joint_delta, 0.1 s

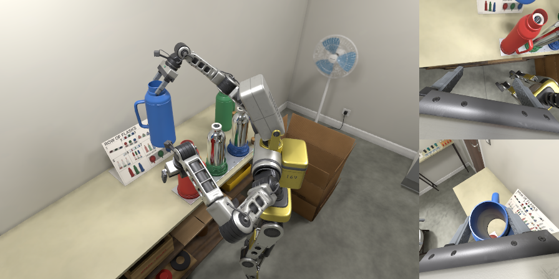R joints 127 13 -75 35 -81 89 -4, 593 -101 1461, 56 40 -72, 58 -81 0, 71. L joints 138 64 -103 105 -59 89 -5, 405 245 1279, 27 -32 -91, -77 -64 0, 110. Torso joints 482. Base. Camera 146 980 2106, 13 -75 -64, -98 -18 0

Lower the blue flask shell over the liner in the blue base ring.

R520543520500523545442490 B500500500
